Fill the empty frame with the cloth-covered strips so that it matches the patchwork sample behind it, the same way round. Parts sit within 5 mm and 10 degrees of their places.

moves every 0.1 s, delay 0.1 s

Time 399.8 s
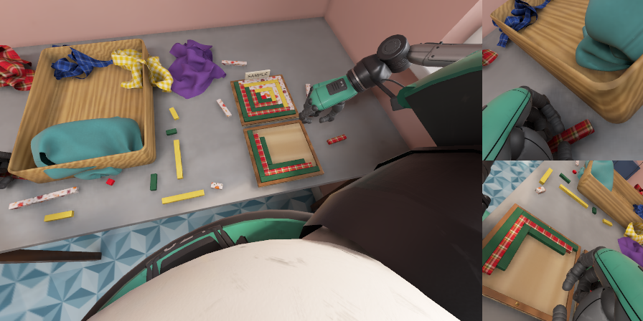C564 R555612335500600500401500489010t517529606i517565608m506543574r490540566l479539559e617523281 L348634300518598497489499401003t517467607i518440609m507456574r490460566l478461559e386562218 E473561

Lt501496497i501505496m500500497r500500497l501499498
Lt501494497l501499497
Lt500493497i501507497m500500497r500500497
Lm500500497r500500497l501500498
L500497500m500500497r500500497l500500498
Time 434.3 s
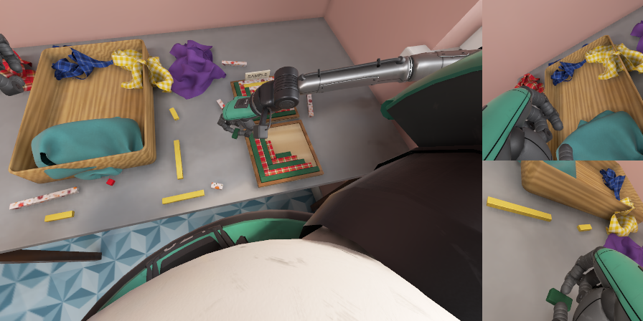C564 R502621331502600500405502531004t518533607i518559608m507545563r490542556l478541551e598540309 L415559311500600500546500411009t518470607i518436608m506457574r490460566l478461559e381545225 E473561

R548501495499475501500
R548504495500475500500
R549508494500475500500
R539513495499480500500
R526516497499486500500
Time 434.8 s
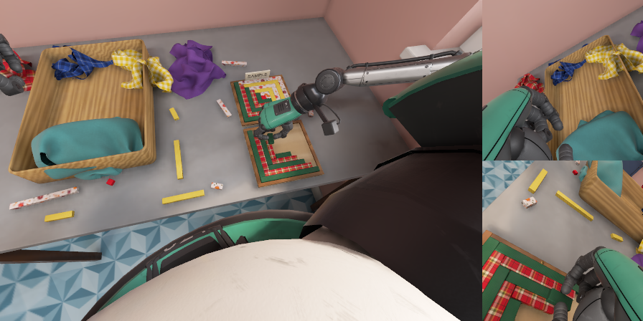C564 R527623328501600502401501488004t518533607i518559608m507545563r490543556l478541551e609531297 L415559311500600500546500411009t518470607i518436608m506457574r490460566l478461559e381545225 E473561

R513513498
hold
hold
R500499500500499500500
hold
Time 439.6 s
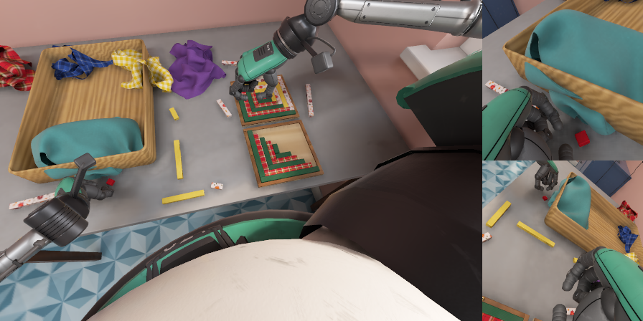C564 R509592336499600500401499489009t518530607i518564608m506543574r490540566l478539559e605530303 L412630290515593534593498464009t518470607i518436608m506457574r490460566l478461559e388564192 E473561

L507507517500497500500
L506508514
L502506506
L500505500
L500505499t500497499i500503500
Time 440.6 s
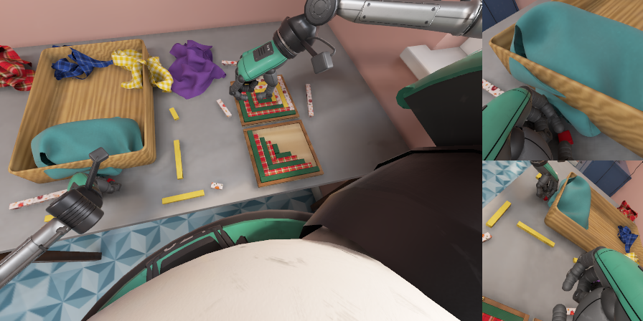C564 R509592336499600500401499489009t518530607i518564608m506543574r490540566l478539559e605530303 L414634295514593534594498467003t518466607i518440609m506457574r490460566l478461559e391570197 E473561

Lt501497497i501505497m501500497r500500497l501499498
Lt500494497i501507497
Lm500500497r500500497l501499497
Lm500500497r500500497
L500497500m500500497l500500498
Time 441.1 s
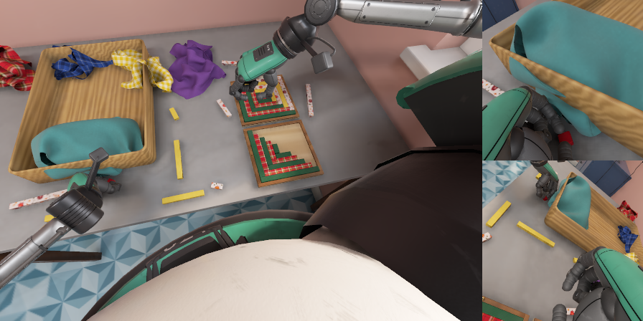C564 R509592336499600500401499489009t518530607i518564608m506543574r490540566l478539559e605530303 L414634295514593534594498467003t518467606i518441608m506457570r490460562l479460556e391570197 E473561

L501491500m500500497r500500497l500500498
L504479501500501500500
L510469503500502500500m500500497r500499497l500499498
L525463507500506500500e497497510
L540463510500510500500t500493497m500500497r500499498l500499498e501504518
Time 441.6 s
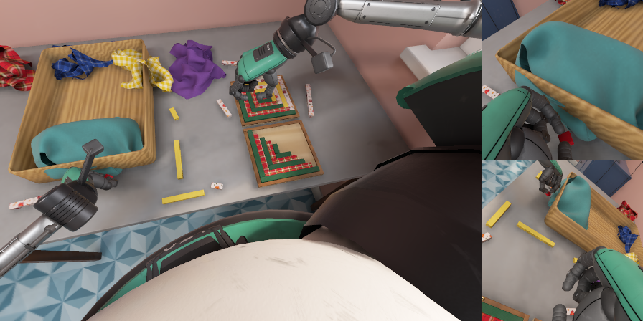C564 R509592336499600500401499489009t518530607i518564608m506543574r490540566l478539559e605530303 L417625296515593534594498465003t518467606i518441608m507457566r490459558l478460553e390568197 E473561

L551472513500513500500e508514524
L557484514500514500500e515521528
L560493515500514500500t501493497m500499499r500499499l500499499e520523531
L561497515500515500500e523522532
L561500515500515499500e525521532
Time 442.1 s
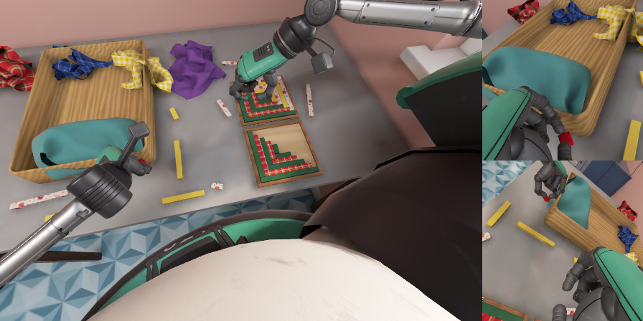C564 R509593336499600500401499489009t518530607i518564608m506543574r490540566l478539559e605530303 L444615302522593530583498444004t517467607i518441608m507456563r490458556l478458551e395575209 E473561

L561500515500515499500e526518533
L561500515500515500500e528515533
L561500515501515500500e529512533
L561500515500515500500e531509533
L561500515500515499500e532507532
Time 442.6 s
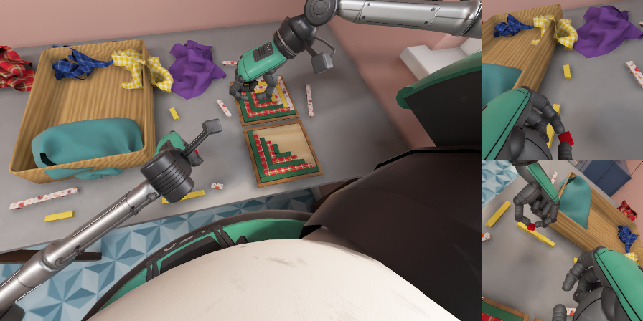C564 R509593336499600500401499489009t518530607i518564608m506543574r490540566l478539559e605530303 L476615310529593523566498425004t517467607i518441608m507456563r490458556l478458551e409584226 E473561

L561499515500515499500e533504531
L561499515500515499500e534501530
L561499515500515500500e536499529
L561500515501515500500e537496528
L561502515501515499500e537494526
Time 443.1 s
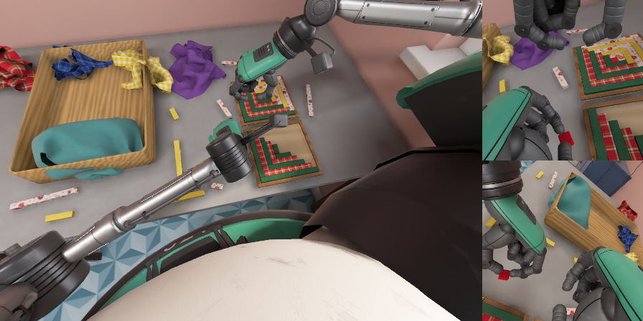C564 R509593336499600500401499489009t518530607i518564608m506543574r490540566l478539559e605530303 L507615317534593514543498410004t517467607i518441608m507456563r490458556l478458551e427586243 E473561

L559505515500514499500e533486530
L552515513500513499500e530486525
L542525512500510500500e528491515
L527529507500507499500e521499504
L513526503e511502499
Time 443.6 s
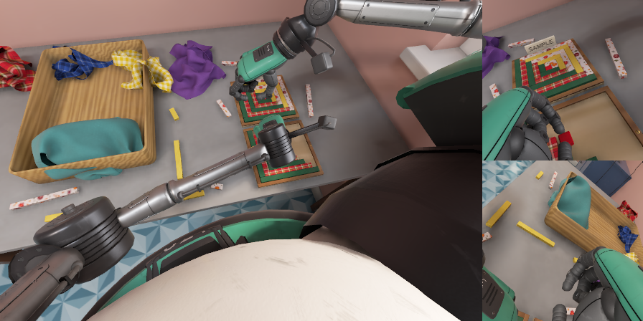C564 R509593336499600500401499489009t518530607i518564608m506543574r490540566l478539559e605530303 L534622323536593506522498403004t517467607i518441608m507456563r490458556l478458551e445581255 E473561

L503517500
hold
L499501500
hold
hold
hold
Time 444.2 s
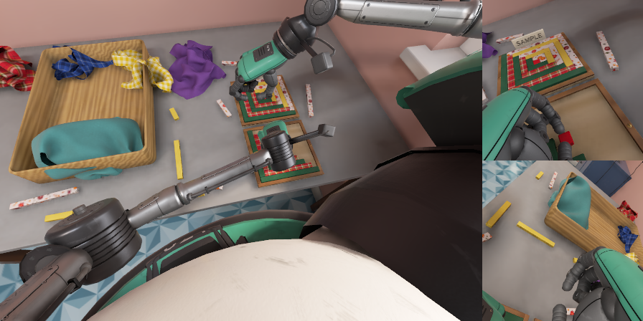C564 R509593336499600500401499489009t518530607i518564608m506543574r490540566l478539559e605530303 L536628324537593506521498402004t517467607i518441608m507456563r490458556l478458551e448581255 E473561

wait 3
L499505500500501500500
L499509500
L499510499
L499507498
L497504494
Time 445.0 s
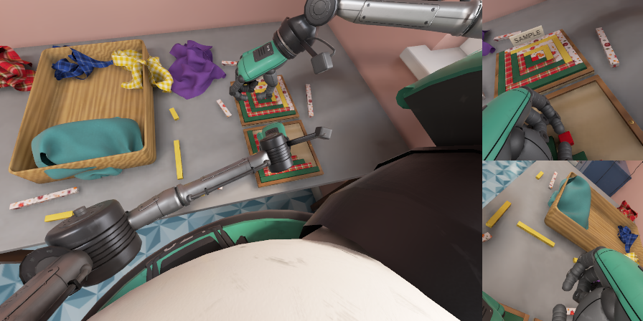C564 R509593336499600500401499489009t518530607i518564608m506543574r490540566l478539559e605530303 L536630324537593506520498402004t517467607i518441608m507456563r490458556l478458551e448582254 E473561

L494501491t501494497i501505498m500499500r500499500
L495499492t500498499i500502499m500499500r500499500
Lt500501500i500499500m500501500r500501500
Lt500502500m500501500r500501500
Lt500503501i500498500
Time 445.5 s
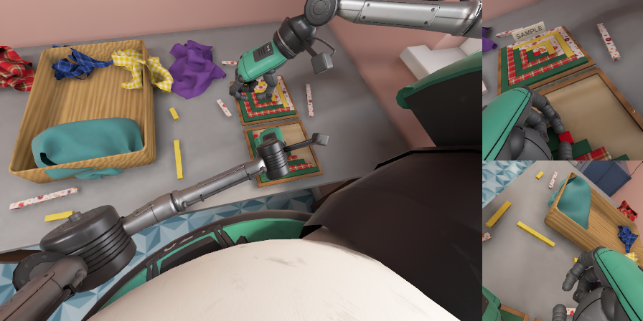C564 R509593336499600500401499489009t518530607i518564608m506543574r490540566l478539559e605530303 L534631321537593506520498402004t518467607i518441608m507455563r490457556l478458551e445583253 E473561

Lt500503500i500495500m500500504r500501502l500501501
Lm500501505r500502503l500500503
hold
Lm500500504r500501503l500500503
L500499500m500500505r500499504l501503504
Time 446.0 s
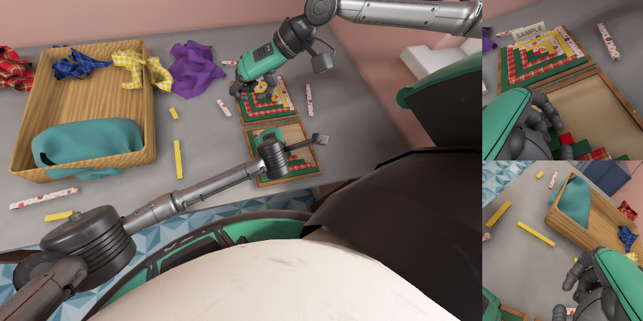C564 R509593336499600500401499489009t518530607i518564608m506543574r490540566l478539559e605530303 L534631321537593506520498402009t518471607i518436608m507457568r490460559l478458553e445583253 E473561

L500496500m500500505r500499504l501502503
L500490500t500499500r500499503l500500502
L498478499r500500502l500500502
L495465497500500501500m500500501r500500502e492493507
L488451494e485490510
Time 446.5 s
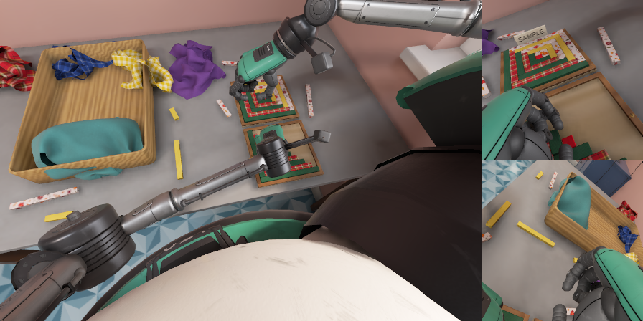C564 R509593336499600500401499489009t518530607i518564608m506543574r490540566l478539559e605530303 L534627321537593506520498402009t518470607i518436608m507457573r490459564l478460558e445583253 E473561

L481442490500499502500r500500502l501500501e477481517
L472441486500498503500e467471522
L465444483499498503500e465469518
L458450481498498504500e465477507
L454454480498497504500e467484499
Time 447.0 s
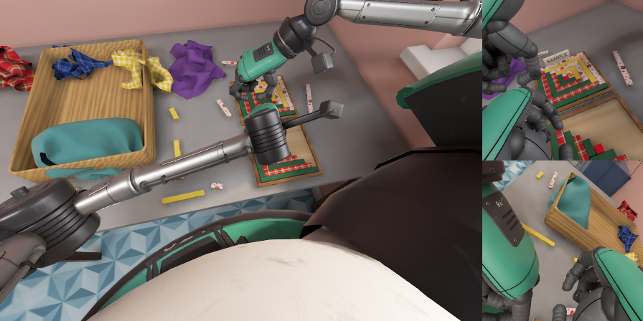C564 R509593336499600500401499489009t518530607i518564608m506543574r490540566l478539559e605530302 L523600315534594507523499403009t518470607i518435608m507457574r490459566l479460559e432572261 E473561

L449459480498497505500l500501500e466487495
L446464481498497505500e464487491
L442469483498497506500
L440472485498496506500
L437477487498496506500
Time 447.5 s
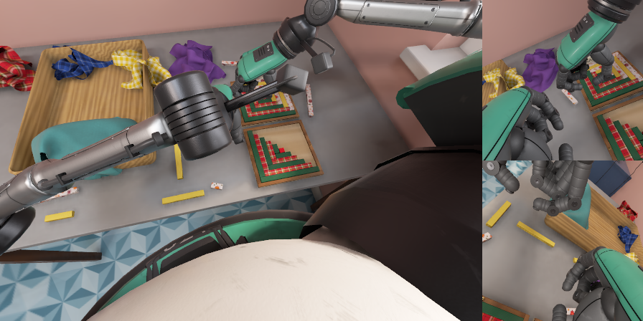C564 R509593336499600500401499489009t518530607i518564608m506543574r490540566l478539559e605530303 L496580306526596507528499404009t518470607i518435608m507457574r490459566l479461559e413565257 E473561

L436482489498496507500e459485471
L434487492498496507500e459483465
L433490496498496507500
L432495501497495506500
L432498504497495507500
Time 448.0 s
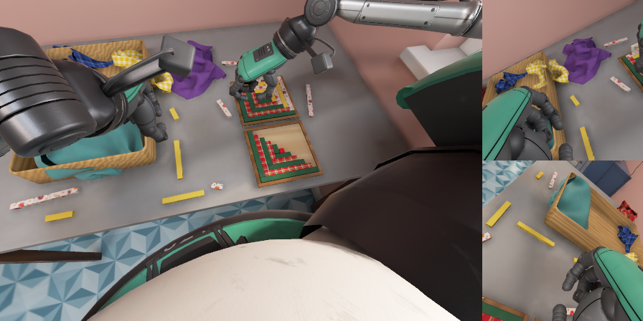C564 R509593336499600500401499489009t518530607i518564608m506543574r490540566l478539559e605530303 L463572301515599506535500406009t518470607i518435608m507457574r490459566l479461559e393558241 E473561

L433499509497495507500
L434500513498496506500
L438500516498496506500
L444500517498496506500
L456499515498496505500e494489492
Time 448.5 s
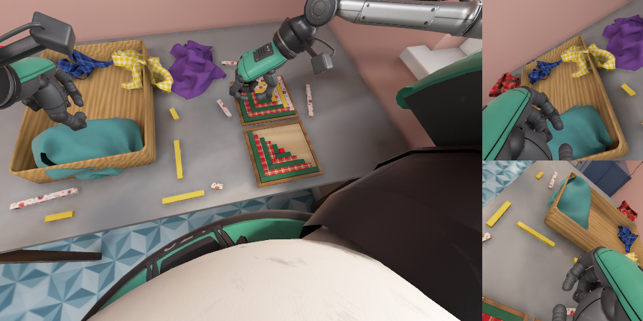C564 R509593336499600500401499489009t518530607i518564608m506543574r490540566l478539559e605530303 L429572306504600502542500409009t518470607i518435608m507457574r490459566l479461559e382551223 E473561

L469499512
L483499507500499502500
hold
hold
hold
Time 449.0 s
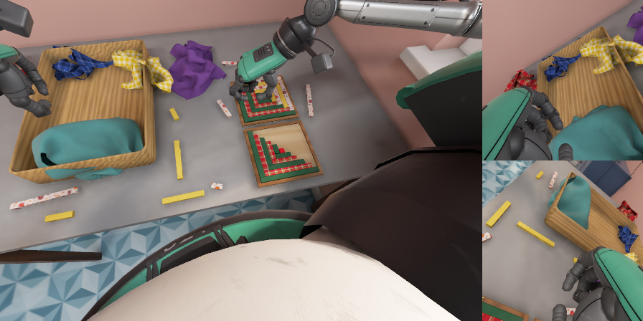C564 R509593336499600500401499489009t518530607i518564608m506543574r490540566l478539559e605530303 L415572311499600500545500411009t518470607i518435608m507457574r490459566l479461559e381548220 E473561

hold
R489500510500505499500
R476500522500510499500e481506521
R464501534500514500500e470507530
R457503540500517500500
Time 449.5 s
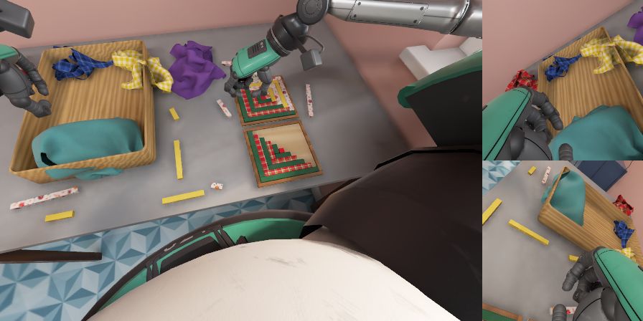C564 R504593340500600500400500496009t518530607i518564608m506543574r490540566l478539559e601532307 L415572311499600500545501411009t518470607i518435608m507457574r490459566l479461559e381548221 E473561

R455509542501518500500
R456516541501518499500
R459525538501517500500
R462533534501515500500
R470542527501512500500
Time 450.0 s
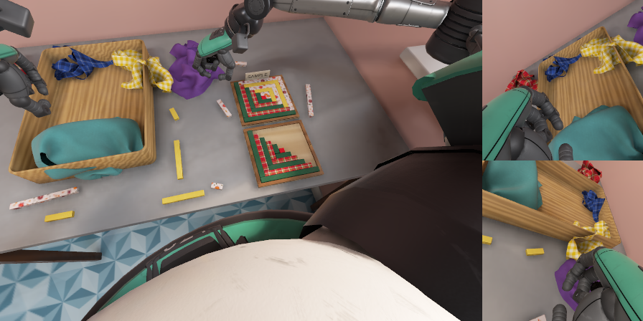C564 R483599361501600499403501525009t518530607i518564608m506543574r490540566l478539559e581538321 L415571311499600500545501411009t518470607i518435608m506457574r490459566l479461559e381548220 E473561

R478545520501509500500e468517508
R488540512502506500500
R495530506
R499517501
hold
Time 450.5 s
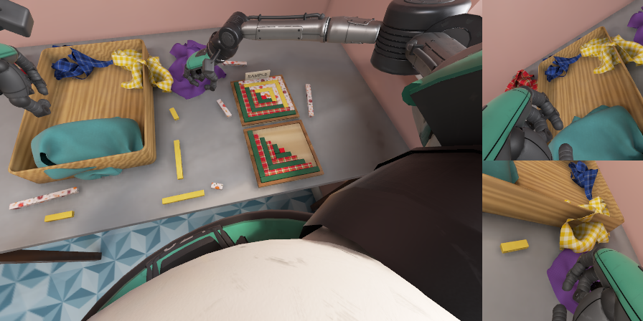C564 R473618370502600499408502539009t518530607i518564608m506543574r490540566l478539559e567546325 L415571311499600500545501411009t518470607i518435608m507457574r490459566l479461559e381548220 E473561

hold
hold
L500501500
R500499500 L500504500e502509502
Re503504502 L500508500e503518503
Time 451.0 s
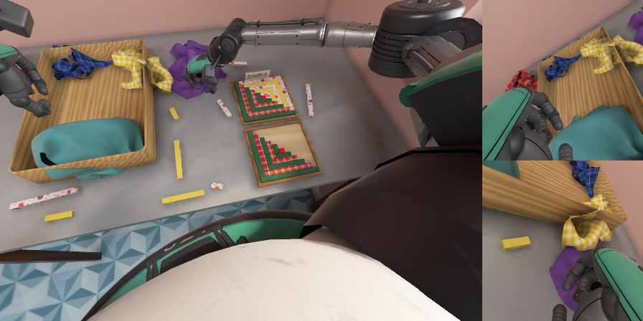C564 R473620370501600500408501539009t518530607i518564608m506543574r490540566l478539559e566546325 L415572311499600500545501411009t518470607i518435608m507457574r490459566l479461559e381548220 E473561

Re504506503 L501512500e503524504
R500498501e505508503 L500514500e503525504
Re506511503 L500516500e502527504
Re506513504 L500519500e502530505
Re506514505 L500521500499500500500e501532506
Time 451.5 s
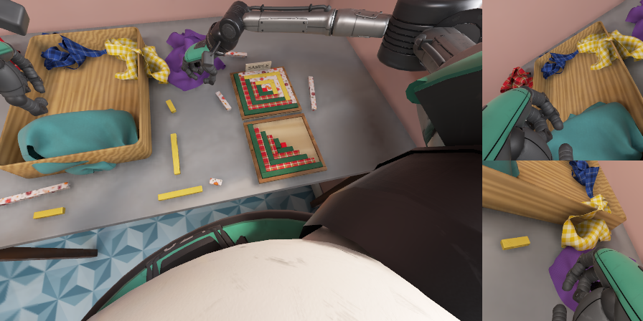C565 R474612368501600500408501539009t518530607i518564608m506543574r490540566l478539559e570543324 L416572309499600500545501411009t518470607i518435608m507457574r490459566l479461559e383552220 E473561

Re506514505 L500521500e501533506
Re506515505 L500520500e501532506
Re505515505 L500520500e501532506
R500499500e505515505 L500520500e501531506
Re504514504 L501517500e501528506
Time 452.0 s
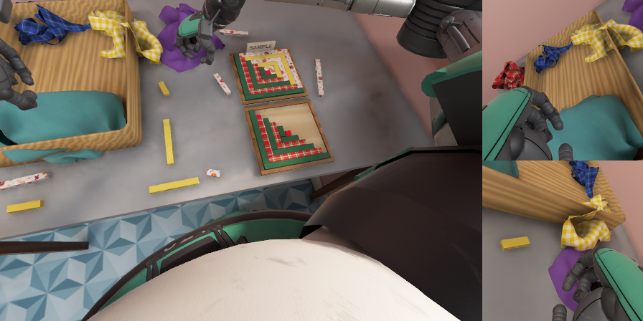C568 R477599364501600500408501539009t518530607i518564608m506543574r490540566l478539559e575537322 L418570305499600499545500411009t518470607i518435608m507457574r490459566l479461559e386556219 E473561

Re503512504 L501514500e502525505
R499500500e502510503 L500511500e502521504
R500501500e501508503 L500508499e502518504
L500504499e503513503
L501501499501500500500e503508502
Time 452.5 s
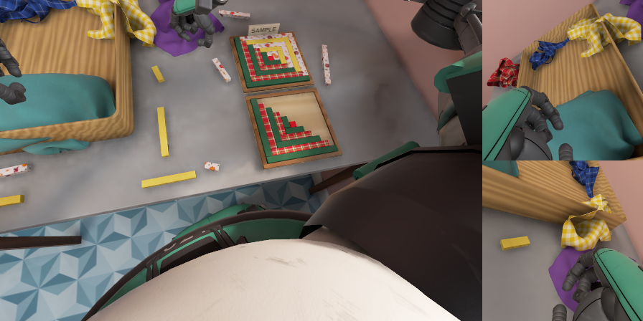C569 R479591361501600500408501539009t518530607i518564608m506543574r490540566l478539559e578535321 L420568302499600500545500411009t518470607i518435608m507457574r490459566l479461559e388560218 E473561

Le502503500
hold
hold
hold
R492492507499504500500
R483483515499507500500
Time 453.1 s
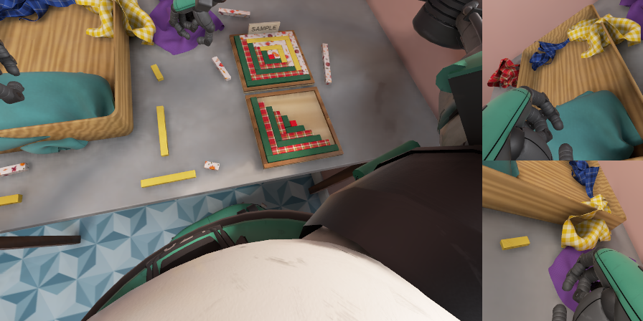C569 R479591361501600500408501539009t518530607i518564608m506543574r490540566l478539559e578535321 L420567302499600501545501411009t518470607i518435608m507457574r490459566l479461559e389562219 E473561

R471483526500511500500
R463490534500515500500
R458496539500517500500e446498512
R457500540500518500500e441497508
R457505540501518500500e437499503
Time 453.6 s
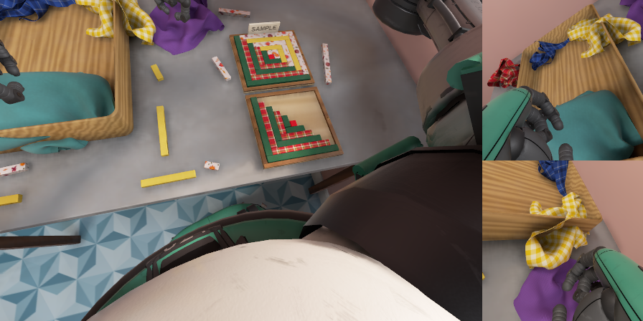C569 R464585374501600498418502557009t518530607i518564608m506543574r490540566l478539559e560534326 L420568302499600501545501411009t518470607i518435608m507457574r490459566l479461559e389562219 E473561

R459512538501517500500e434503496
R465522533502514500500
R472530526502512500500
R483532516502508500500 L500500500
R492526508
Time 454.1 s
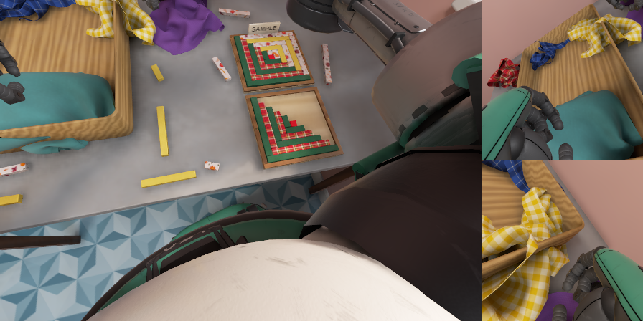C569 R445593392501600497436503577009t518530607i518564608m506543574r490540566l478539559e528536324 L420568302499600501545501411009t518470607i518435608m507457574r490459566l479461559e389562219 E473561

R498515503
hold
hold
hold
R500497501500502500500
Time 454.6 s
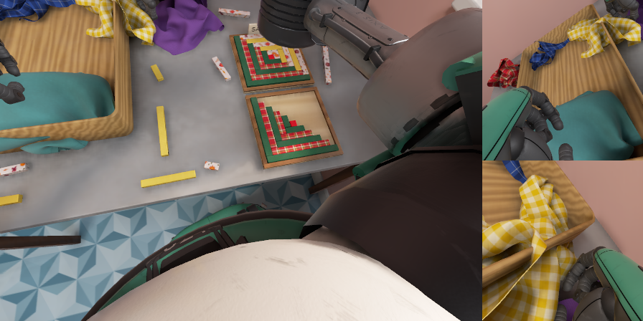C569 R443600394501600498439502579009t518530607i518564608m506543574r490540566l478539559e521539320 L420568302499600501545501411009t518470607i518435608m507457574r490459566l479461559e389562219 E473561

R500495501
R500498501500502500500
R501503500
R500504500500501500500
R500502500
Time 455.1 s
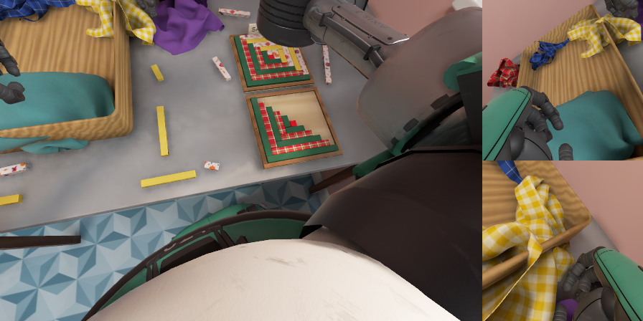C569 R443600394501600498441502581009t518530607i518564608m506543574r490540566l478539559e520539320 L420568302499600501545501411009t518470607i518435608m507457574r490459566l479461559e389562219 E473561

hold
hold
L497484498
L492468496e491481508
L481455490e480461496
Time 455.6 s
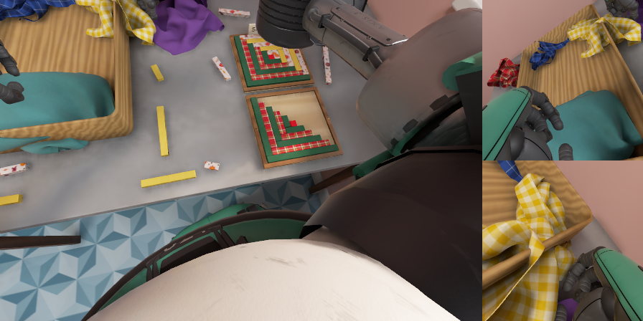C569 R443600394501600498441502581009t518530607i518564608m506543574r490540566l478539559e520539320 L420566302499600500545501411009t518470607i518435608m507457574r490459566l479461559e389561219 E473561

L469454484e474449478
L456458477e479455462
L450469473e487469453
L448480473
L451490474
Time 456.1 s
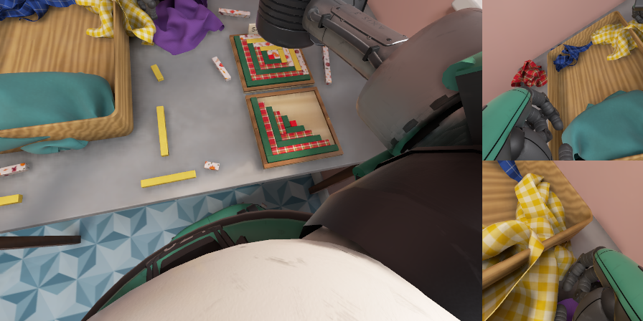C569 R443600394500600498441502581009t518530607i518564608m506543574r490540566l478539559e520539320 L403546294499600501545501411009t518470607i518435608m507457574r490459566l479461559e379542207 E473561

L459496479499499500500
L471498485
L485499492
L495500497500500500500
L499500500
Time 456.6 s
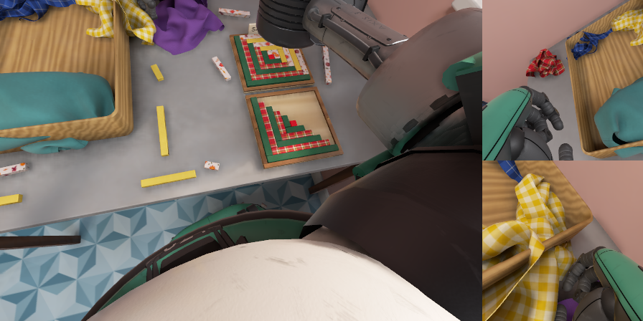C569 R443600394500600498441502581009t518530607i518564608m506543574r490540566l478539559e520539320 L385543284500600500545500411009t518470607i518435608m507457574r490459566l479461559e379533188 E473561

hold
R500497500
R500489500
R500480501
R499477501
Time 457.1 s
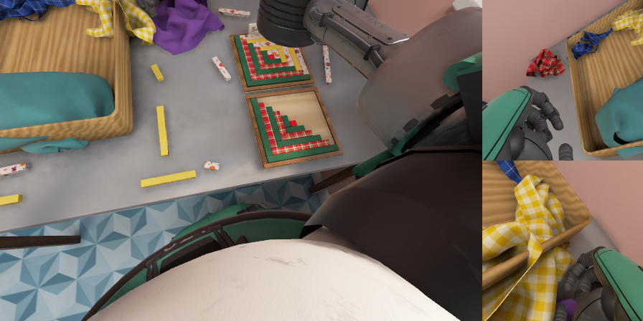C569 R443599394500600498441502581009t518530607i518564608m506543574r490540566l478539559e521539321 L384543284500600500545500411009t518470607i518435608m507457574r490459566l479461559e380533188 E473561

R499480502
R499488501
hold
hold
hold
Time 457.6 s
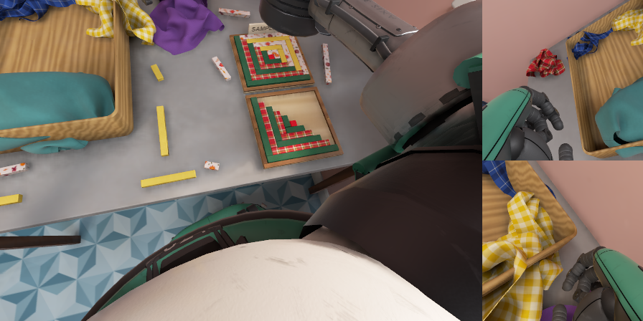C569 R443591395500600498441502581009t518530607i518564608m506543574r490540566l478539559e521536321 L384543284500600500545500411009t518470607i518435608m507457574r490459566l479461559e380533188 E473561

R501499500 L500501500
R501498500e503499503 L500505500e500506501
R500498500e506503507 L500510500e499512502
Re509508511 L500516501e498517503
Re511512513 L500518501499500500500e497519503
Re511512514 L500519500e497520502
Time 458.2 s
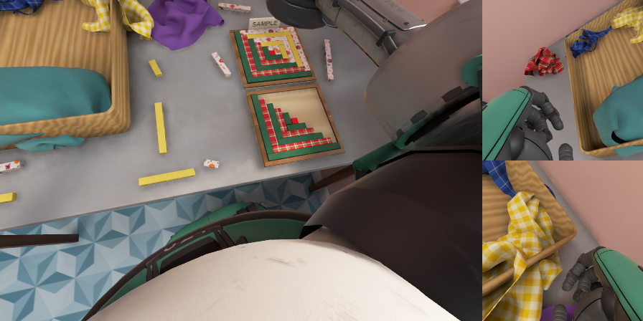C570 R443587394501600498441502581009t518530607i518564608m506543574r490540566l478539559e524533323 L385544284500600500545500411009t518470607i518435608m507457574r490459566l479461559e380533187 E473561

Re510513513 L500518499e497519501
Re508514512 L500517499e498517500
R500499500e506513510 L500514499e498514499
R500500500499500500500e504510508 L501511499e499511499
R500501500e502507505 L501507499e499508499
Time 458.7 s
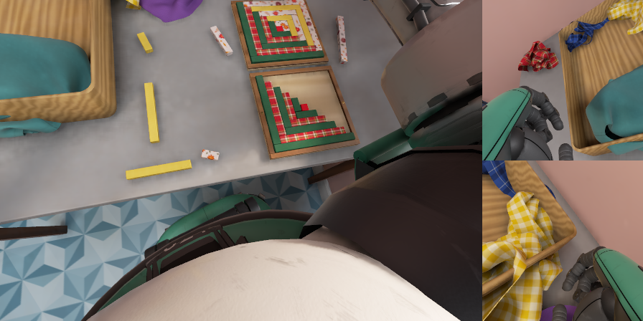C572 R447575389500600498442502581009t518530607i518564608m506543574r490540566l478539559e532528324 L387541279500600499545500411009t518470607i518435608m507457574r490459566l479461559e381530183 E473561

Re501503503 L501502499501500500500e501504499
hold
hold
hold
hold
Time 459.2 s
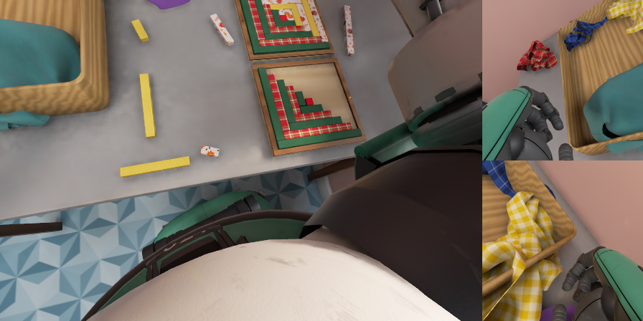C573 R448571388500600498442502581009t518530607i518564608m506543574r490540566l478539559e533526324 L389538278500600500544500410009t518470607i518435608m507457574r490459566l479461559e381528181 E473561

R500511501 L500500500
R499520501
R499524501
R499519500
R500511500501499500500
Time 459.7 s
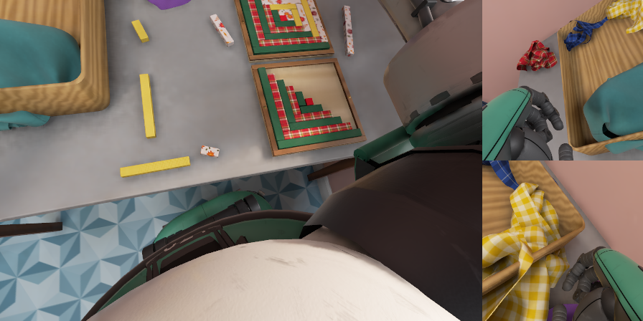C573 R447578388501600497442503581009t518530607i518564608m506543574r490540566l478539559e532529323 L388539278500600500544500410009t518470607i518435608m507457574r490459566l479461559e381528181 E473561

hold
R501500500500500500500
R500500499
R499501499
R494503496
